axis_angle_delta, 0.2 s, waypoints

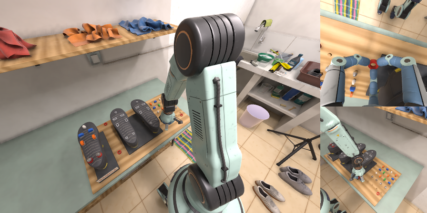R 325 -113 75, 1 0 -100, 24 97 0, 19, tips 0 -18 132, 15 8 132, -15 9 132. Base. Camera 35 163 714, 53 -40 -75, -60 -80 0

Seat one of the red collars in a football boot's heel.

position: 0.2 0.8 4.9; rotation: 0.07 0.09 -0.99 4.5; gripper: 0.5; thumb: 0.0 0.2 -0.1; index: -0.4 -0.2 -0.2; middle: 0.4 -0.2 -0.2
base: 0.0 0.0 0.0
